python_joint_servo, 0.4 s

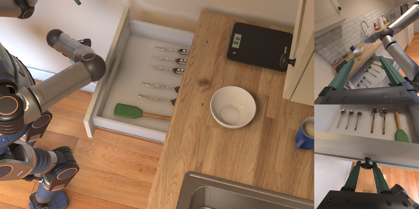R joints 81 -6 -119 90 -125 94 148, 421 -21 33, 51 -39 -77, -65 -76 -4, 35. L joints 42 7 4 108 85 -98 128, 449 57 384, 14 -97 -21, -93 -5 -37, 80. Torso joints 330. Camera 82 -1012 1740, 23 39 -89, 86 -50 0
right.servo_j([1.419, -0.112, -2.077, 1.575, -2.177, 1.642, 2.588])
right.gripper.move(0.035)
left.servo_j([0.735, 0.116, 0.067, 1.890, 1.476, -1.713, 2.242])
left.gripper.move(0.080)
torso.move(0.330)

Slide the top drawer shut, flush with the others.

right.servo_j([1.433, -0.071, -2.082, 1.582, -2.188, 1.614, 2.563])
right.gripper.move(0.000)
left.servo_j([0.735, 0.115, 0.065, 1.887, 1.474, -1.712, 2.242])
